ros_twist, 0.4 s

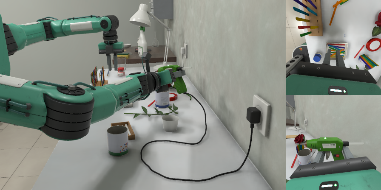R 734 241 182, 68 73 -3, 69 -63 37, 55. L 460 514 160, 1 2 -100, 99 -12 1, 17. Base. Camera 637 -801 438, -3 95 -30, 100 2 -4

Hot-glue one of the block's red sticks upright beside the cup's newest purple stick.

right_twist: {linear: {x: 0.000, y: 0.000, z: 0.000}, angular: {x: 0.00, y: 0.00, z: 0.00}}
right_gripper: {position: 0.055}
left_twist: {linear: {x: -0.202, y: 0.105, z: -0.003}, angular: {x: 0.02, y: -0.01, z: 0.25}}
left_gripper: {position: 0.017}
cmd_vel: {linear: {x: 0.000, y: 0.000}, angular: {z: 0.000}}
